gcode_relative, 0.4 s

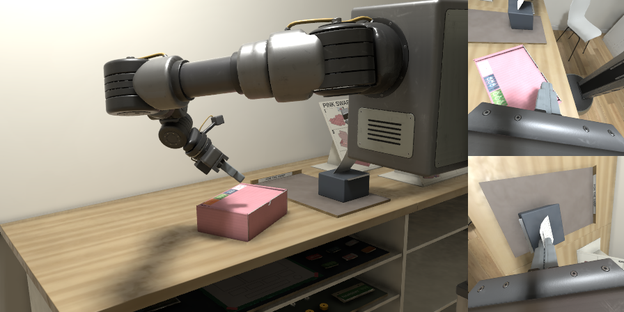R 537 -275 162, 42 2 -91, 91 4 42, 0. L 520 162 157, -21 -72 -66, -96 27 0, 0. Base. Camera -491 819 492, 82 -52 -23, -54 -84 -3

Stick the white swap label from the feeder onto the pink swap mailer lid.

T1 G91 G1 X8.9 Y0.0 Z43.3 A-0.4 B5.2 C0.0 S0.0
